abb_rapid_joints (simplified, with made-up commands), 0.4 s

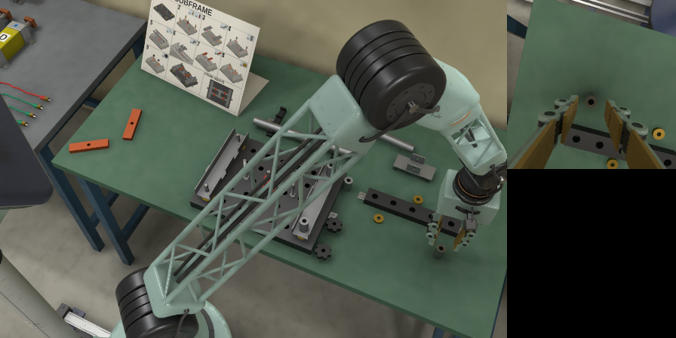R joints 62 38 109 0 34 -51, 373 -645 97, 0 0 -100, 19 98 0, 49. Torso joints 92. Base. Camera -335 -282 1368, 57 10 -82, 12 -99 -4
MoveAbsJ [62.0,38.2,108.5,0.1,33.6,-51.0], v10, fine, tool0;
g_MoveTo 48.9;
Set_torso [92.4];
Set_base [0.0,0.0,0.0];

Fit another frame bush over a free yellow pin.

MoveAbsJ [62.0,39.5,109.3,-0.1,31.2,-50.8], v60, fine, tool0;
Set_base [0.1,0.1,0.0];
